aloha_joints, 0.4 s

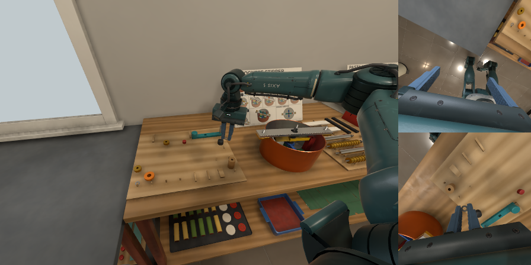R joints 109 55 -112 93 -80 83 -101, 489 -319 123, 0 0 -100, 69 72 0, 14. L joints 130 64 -89 124 -53 109 -113, 291 248 310, 0 0 -100, 0 -100 0, 110. Torso joints 334. Base. Head -24 36. Camera 109 -36 477, 74 -33 -59, -41 -91 0
[2.275, 1.120, -1.558, 2.173, -0.924, 1.905, -1.974, 1.00, 1.898, 0.965, -1.956, 1.620, -1.388, 1.454, -1.765, 0.13, 0.334, 0.000, 0.000, 0.000, -0.419, 0.630]

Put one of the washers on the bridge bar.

[2.275, 1.120, -1.558, 2.172, -0.925, 1.905, -1.974, 1.00, 1.961, 1.154, -1.931, 1.546, -1.415, 1.583, -1.938, 0.07, 0.334, 0.000, 0.000, 0.000, -0.421, 0.630]
